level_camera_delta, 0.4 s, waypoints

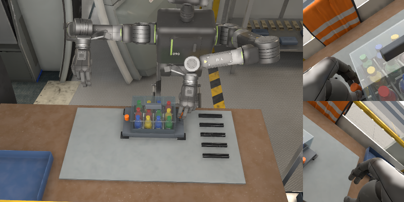R -268 874 945, 1 100 -5, -4 -5 -100, 34, tips 14 22 124, 24 72 126, 6 72 126, -10 41 66, -22 39 59. L 129 995 864, -13 99 -5, 3 5 100, 12, tips 16 -33 125, 24 -58 125, 6 -60 126, -10 -43 56, -22 -42 51. Base. Camera 1087, 0 73 69, 100 0 0

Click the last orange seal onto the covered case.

R500500500499500499501t500500500i500500500m500500500r500500498l501500499 L500516500500501500488t500488497i499504498m500508497r500500500l500500500 B500500500
